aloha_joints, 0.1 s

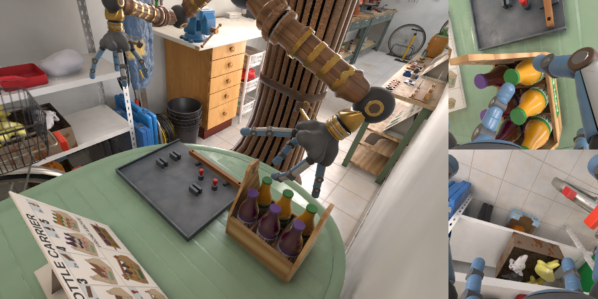R joints 57 46 -73 97 47 -102 39, 694 -332 942, 8 5 -100, 98 -21 7, 195, tips 0 -110 179, 109 0 179, 0 109 179, -109 0 179. L joints -6 82 119 109 -59 -99 -71, 547 468 930, 37 -44 -82, -77 -64 -1, 42, tips 0 31 178, 145 0 158, 0 -31 179, -146 0 157. Torso joints 453. Base. Camera 1031 762 1384, -54 -59 -60, -78 62 10
[-0.107, 1.427, 2.085, 1.900, -1.030, -1.722, -1.245, 0.21, 0.000, 0.031, 0.178, 0.145, 0.000, 0.158, 0.000, -0.031, 0.179, -0.146, 0.000, 0.157, 1.000, 0.809, -1.277, 1.701, 0.824, -1.774, 0.673, 1.00, 0.000, -0.110, 0.179, 0.109, 0.000, 0.179, 0.000, 0.109, 0.179, -0.109, 0.000, 0.179, 0.453, 0.000, 0.000, 0.000]

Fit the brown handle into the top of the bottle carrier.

[-0.104, 1.431, 2.087, 1.914, -1.040, -1.730, -1.260, 0.21, 0.000, 0.030, 0.178, 0.145, 0.000, 0.158, 0.000, -0.031, 0.178, -0.146, 0.000, 0.158, 0.999, 0.809, -1.277, 1.699, 0.823, -1.772, 0.672, 1.00, 0.000, -0.110, 0.179, 0.109, 0.000, 0.179, 0.000, 0.109, 0.179, -0.109, 0.000, 0.179, 0.454, 0.000, 0.000, 0.000]
